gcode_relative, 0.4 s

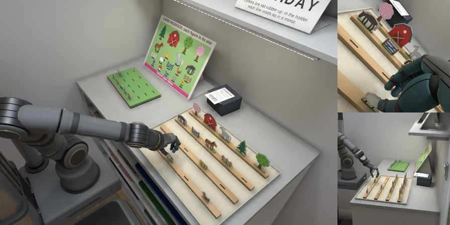R 356 -172 70, 9 0 -100, 100 -1 9, 16, tips 13 25 105, 18 53 106, 3 53 105. Base. Camera 37 -617 769, 43 59 -68, 80 -59 -1

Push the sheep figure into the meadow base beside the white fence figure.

G91 G1 X0.9 Y-1.1 Z-9.4 A0.0 B0.0 C0.0 S15.5
